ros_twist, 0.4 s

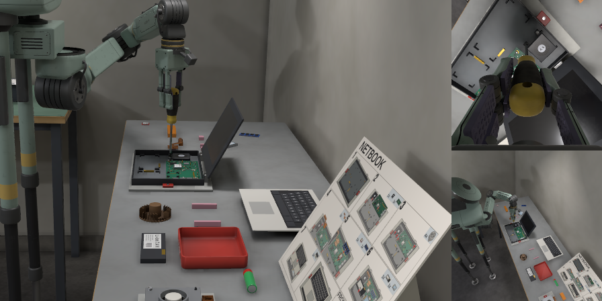R 526 18 187, 0 0 -100, 74 67 0, 31. Base. Camera 486 -1881 592, 10 96 -28, 99 -9 4

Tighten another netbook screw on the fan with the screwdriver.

twist: {linear: {x: 0.000, y: 0.000, z: 0.016}, angular: {x: 0.00, y: 0.01, z: 0.46}}
gripper: {position: 0.021}
cmd_vel: {linear: {x: 0.000, y: 0.000}, angular: {z: 0.000}}
